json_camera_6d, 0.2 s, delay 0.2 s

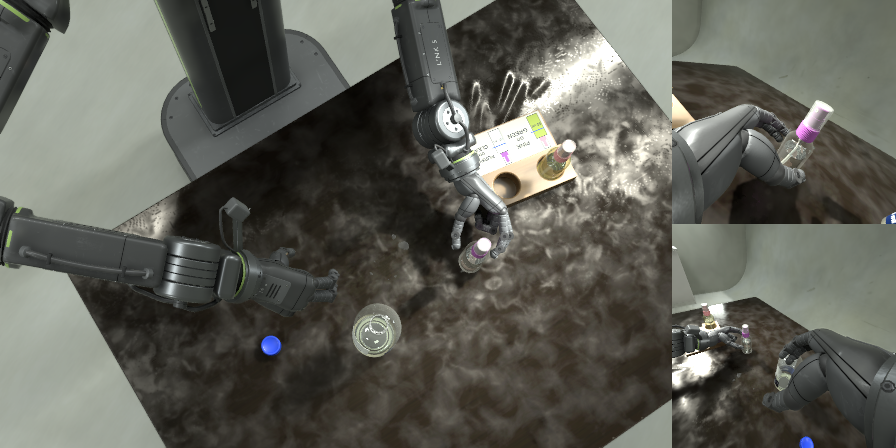R -36 56 1064, 27 -20 94, 84 52 -13, 50, tips 13 8 104, 20 71 105, 6 70 105, -8 34 56, -18 33 50. L 223 36 1260, -19 96 19, -98 -21 6, 47, tips 12 -8 105, 20 -67 105, 5 -68 105, -8 -34 56, -18 -33 50. Base. Camera 1287, 0 -24 -97
{"right": {"position": [-0.036, 0.056, 1.064], "rotation": [0.467, -0.827, -0.313, 0.842, 0.524, -0.129], "gripper": 0.050, "thumb": [0.013, 0.008, 0.104], "index": [0.020, 0.071, 0.105], "middle": [0.006, 0.070, 0.105], "ring": [-0.008, 0.034, 0.056], "little": [-0.018, 0.033, 0.050]}, "left": {"position": [0.223, 0.036, 1.260], "rotation": [-0.095, 0.178, -0.979, -0.977, -0.207, 0.056], "gripper": 0.047, "thumb": [0.012, -0.008, 0.105], "index": [0.020, -0.067, 0.105], "middle": [0.005, -0.068, 0.105], "ring": [-0.008, -0.034, 0.056], "little": [-0.018, -0.033, 0.050]}, "base": [0.000, 0.000, 0.000]}

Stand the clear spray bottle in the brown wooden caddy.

{"right": {"position": [-0.036, 0.056, 1.064], "rotation": [0.467, -0.827, -0.313, 0.842, 0.524, -0.129], "gripper": 0.050, "thumb": [0.012, 0.008, 0.105], "index": [0.020, 0.071, 0.105], "middle": [0.006, 0.070, 0.105], "ring": [-0.008, 0.034, 0.055], "little": [-0.018, 0.032, 0.050]}, "left": {"position": [0.221, 0.042, 1.261], "rotation": [-0.094, 0.180, -0.979, -0.977, -0.207, 0.056], "gripper": 0.035, "thumb": [0.012, -0.014, 0.105], "index": [0.020, -0.060, 0.105], "middle": [0.005, -0.060, 0.105], "ring": [-0.008, -0.034, 0.056], "little": [-0.018, -0.033, 0.050]}, "base": [0.000, 0.000, 0.000]}
